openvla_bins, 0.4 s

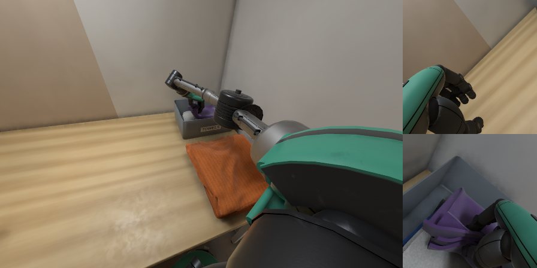R -28 -139 759, 1 70 71, 91 -30 27, 4, tips 11 36 124, 22 54 126, 10 57 127, -13 47 121, -27 49 109. L -552 131 279, -10 45 89, 0 89 -45, 30, tips 15 -24 124, 21 -70 125, 4 -69 125, -12 -70 122, -28 -71 109. Base. Head -43 36. Camera 507, 8 -76 -65

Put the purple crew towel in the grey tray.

124 132 129 128 128 128 51 123 85 148 130 160 138 128 152 134 127 147 131 127 145 129 128 128 128 128 128 128 80 128 128 128 128 128 128 128 128 128 128 128 128 128 128 128 128 128 128 128 128
